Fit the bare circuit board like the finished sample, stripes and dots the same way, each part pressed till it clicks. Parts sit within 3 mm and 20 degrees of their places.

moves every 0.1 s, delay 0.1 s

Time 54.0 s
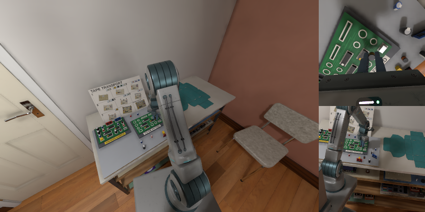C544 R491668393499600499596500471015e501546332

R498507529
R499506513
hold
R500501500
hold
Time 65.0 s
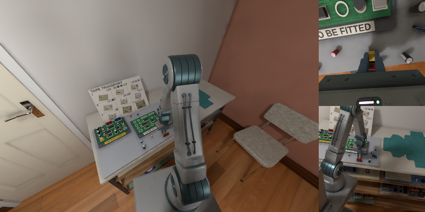C544 R506673361499600500588501547014e516536323

R463488502500537500500
R453495503500546500500
R448499503500550500500
R448500503500551500500
R448500503500552500500
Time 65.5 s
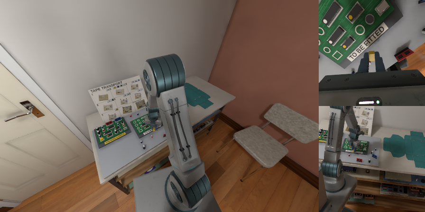C544 R486667362500600500598500481014e501535316

R453501503500547500500
R461505502501539501500
R475507502501527501500
R488507501500514500500
R496504500500505500500
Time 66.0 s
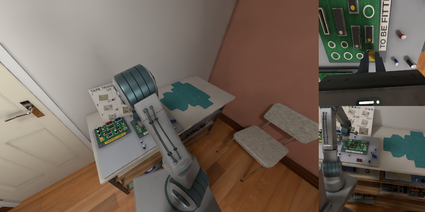C544 R465669363500600500559500419014e483541312

R499502500
hold
hold
R501502500
R502504500500499501500
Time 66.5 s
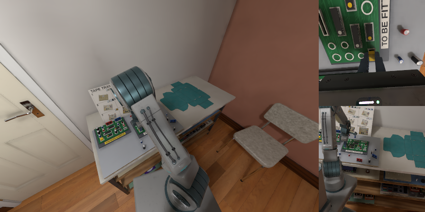C544 R463670363500600500555500416014e481542312

R501508500
R501511500
R501513500
R501516500
R501517500
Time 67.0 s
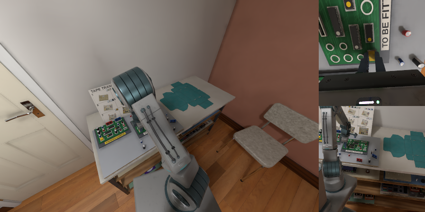C544 R463673364499600500556501417014e481543315

hold
hold
R501508500
R501500500
R501498500
hold
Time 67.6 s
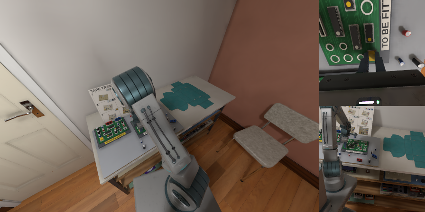C544 R464672363499600500556500417014e482543313

hold
R501498500500500500510
R501498500500500500507
R500498500
hold
R500496500
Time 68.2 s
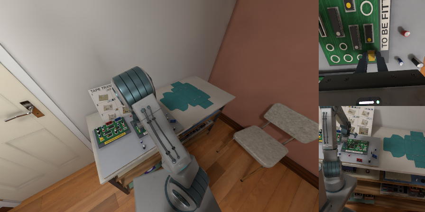C544 R464672363499600500556500417021e482543313

R500490500
R501484491500503500500
R503480475500509500500
R507485460500514500503
R509497451500517500500
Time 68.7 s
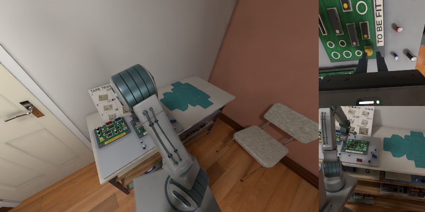C544 R464666359499600500551500414021e484538307

R508508457499515499500
R505511473499509499500
R503509489500504499500
R501504497
hold
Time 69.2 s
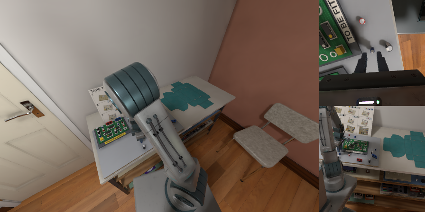C544 R468668341500600500532500405024e485534298

hold
hold
R500509500
R500518500500500501500
R500519501
